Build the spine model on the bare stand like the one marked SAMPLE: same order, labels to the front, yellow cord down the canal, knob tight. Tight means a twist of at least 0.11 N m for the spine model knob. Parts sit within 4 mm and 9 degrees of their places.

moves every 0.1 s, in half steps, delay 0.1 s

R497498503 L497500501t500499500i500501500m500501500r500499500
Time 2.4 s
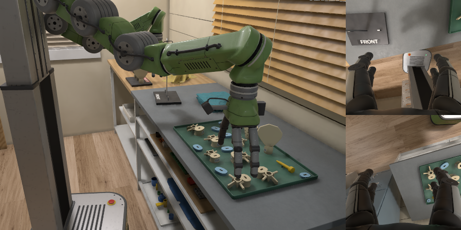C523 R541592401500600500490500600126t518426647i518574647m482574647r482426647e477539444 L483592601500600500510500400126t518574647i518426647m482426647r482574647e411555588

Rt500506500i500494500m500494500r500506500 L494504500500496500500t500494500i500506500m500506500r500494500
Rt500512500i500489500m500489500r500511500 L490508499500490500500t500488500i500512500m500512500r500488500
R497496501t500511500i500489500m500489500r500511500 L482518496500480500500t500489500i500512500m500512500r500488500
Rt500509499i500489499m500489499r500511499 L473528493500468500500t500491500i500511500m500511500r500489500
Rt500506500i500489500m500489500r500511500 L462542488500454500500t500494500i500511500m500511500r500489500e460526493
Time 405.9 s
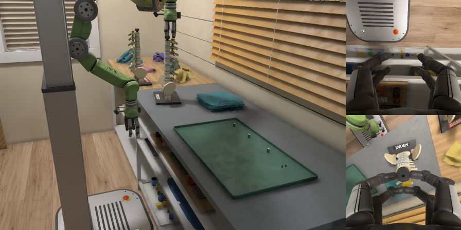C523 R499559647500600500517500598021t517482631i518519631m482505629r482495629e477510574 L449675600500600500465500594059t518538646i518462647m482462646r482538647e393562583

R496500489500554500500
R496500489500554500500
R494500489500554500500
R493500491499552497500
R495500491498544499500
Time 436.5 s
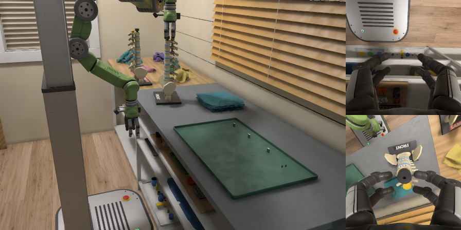C523 R498559647500600500505500600040t518472630i518528631m482528631r482472630e476510574 L449675600500600500465500594059t518538646i518462647m482462646r482538647e393562583

hold
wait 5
R500496496
R500488496
R501480494
R510472487
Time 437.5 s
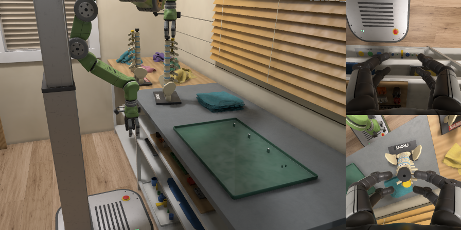C523 R498557647500600500505500600040t518472630i518528631m482528631r482472630e477509574 L449675600500600500465500594059t518538646i518462647m482462646r482538647e393562583

R524468475
R542474459
R559482445
R572490435
R575492432
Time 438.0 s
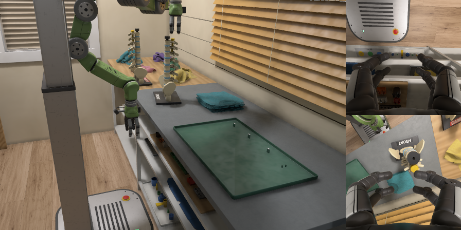C523 R511551637500600501505499600040t518472630i518528631m482528631r482472630e483514569 L449675600500600500465500594059t518538646i518462647m482462646r482538647e393562583

R572492435
R568492440e530492465 Le500498500
R550494454e525486474
R531496468e514486482 Le504498502
R514498482e508492492
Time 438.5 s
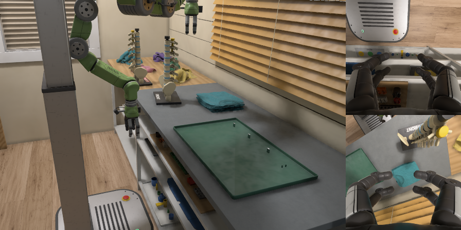C523 R526550625500600501505500600040t518472630i518528631m482528631r482472630e490513561 L449675600500600500465500594059t518538646i518462647m482462646r482538647e394561583

Re503498499
hold
hold
R499498497
hold
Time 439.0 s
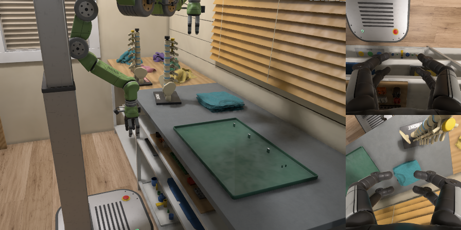C523 R527550623500600500505500600040t518472630i518528631m482528631r482472630e490513561 L449675600500600500465500594059t518538646i518462647m482462647r482538647e394561583

hold
hold
hold
hold
hold
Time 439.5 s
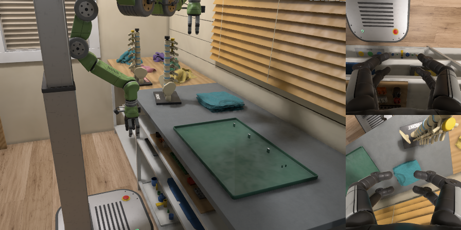C523 R527550623500600500505500600040t518472630i518528631m482528631r482472630e490513561 L449675600500600500465500594059t518538646i518462647m482462647r482538647e394561583

hold
hold
hold
hold
hold
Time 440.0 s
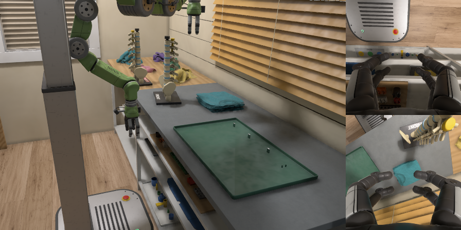C523 R527550624500600500505500600040t518472630i518528631m482528631r482472630e490513561 L449675600500600500465500594059t518538646i518462647m482462647r482538647e394561583

done
